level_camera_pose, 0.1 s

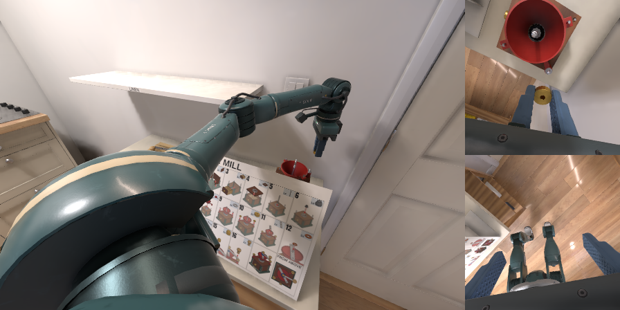R 382 137 -12, 0 100 0, 54 0 -84, 110. L 304 328 506, 6 100 1, 19 -2 98, 22. Base. Head 57 34. Camera 555, 0 56 83, 100 0 0
R595534247500600500554500416110 L576582376506600501519498598022 B500500500 E500500

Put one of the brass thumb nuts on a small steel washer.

L577592380510600499506500600000
